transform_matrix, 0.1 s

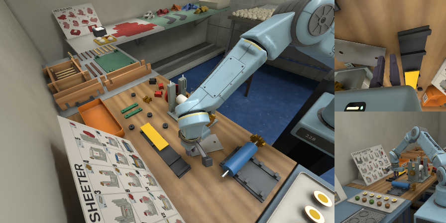R 597 -299 43, -1 0 -100, 100 0 -1, 12. Base. Camera 816 -103 539, -41 -59 -70, -78 62 -6
matrix: 0.001 1.000 -0.006 0.597 1.000 -0.001 -0.004 -0.299 -0.004 -0.006 -1.000 0.043; gripper: 0.012
base: 0.000 0.000 0.000

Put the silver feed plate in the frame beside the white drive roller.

matrix: 0.080 0.997 0.001 0.596 0.997 -0.080 0.002 -0.305 0.002 0.001 -1.000 0.041; gripper: 0.000
